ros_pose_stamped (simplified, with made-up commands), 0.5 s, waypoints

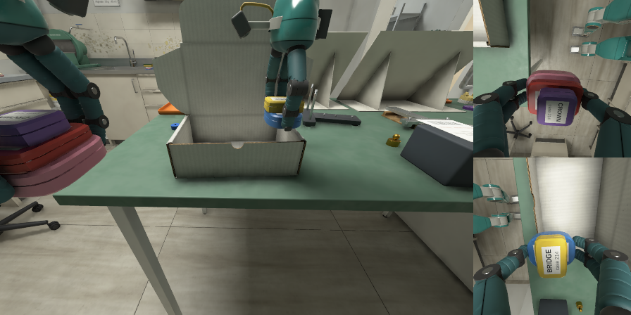R 485 -76 117, -1 1 -100, 100 2 -1, 66, tips 0 -43 146, 12 39 147, -12 40 147. L 337 175 121, -1 0 -100, -100 0 1, 73, tips 0 47 145, 12 -43 147, -12 -43 147. Base. Head 0 32. Camera 198 0 201, 85 0 -52, 0 -100 0
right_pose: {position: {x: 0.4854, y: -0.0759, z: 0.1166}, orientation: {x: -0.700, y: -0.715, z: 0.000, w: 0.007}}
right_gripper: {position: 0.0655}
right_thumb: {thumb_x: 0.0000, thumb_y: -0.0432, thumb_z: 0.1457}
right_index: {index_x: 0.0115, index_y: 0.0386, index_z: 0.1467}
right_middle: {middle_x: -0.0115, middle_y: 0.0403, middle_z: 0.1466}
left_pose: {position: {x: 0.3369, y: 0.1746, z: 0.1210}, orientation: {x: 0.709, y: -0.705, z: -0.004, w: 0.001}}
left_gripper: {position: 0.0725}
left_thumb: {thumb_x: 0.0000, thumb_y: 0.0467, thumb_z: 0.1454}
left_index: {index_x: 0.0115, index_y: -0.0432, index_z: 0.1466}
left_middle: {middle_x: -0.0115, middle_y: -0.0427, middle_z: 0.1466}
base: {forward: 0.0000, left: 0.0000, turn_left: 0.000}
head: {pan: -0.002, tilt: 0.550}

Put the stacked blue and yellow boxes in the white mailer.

right_pose: {position: {x: 0.5250, y: -0.0510, z: 0.1162}, orientation: {x: -0.699, y: -0.715, z: -0.003, w: 0.004}}
right_gripper: {position: 0.0506}
right_thumb: {thumb_x: 0.0000, thumb_y: -0.0315, thumb_z: 0.1446}
right_index: {index_x: 0.0115, index_y: 0.0290, index_z: 0.1456}
right_middle: {middle_x: -0.0115, middle_y: 0.0306, middle_z: 0.1456}
left_pose: {position: {x: 0.3368, y: 0.1747, z: 0.1212}, orientation: {x: 0.709, y: -0.705, z: -0.003, w: 0.001}}
left_gripper: {position: 0.0577}
left_thumb: {thumb_x: 0.0000, thumb_y: 0.0348, thumb_z: 0.1445}
left_index: {index_x: 0.0115, index_y: -0.0338, index_z: 0.1458}
left_middle: {middle_x: -0.0115, middle_y: -0.0333, middle_z: 0.1457}
head: {pan: 0.000, tilt: 0.550}
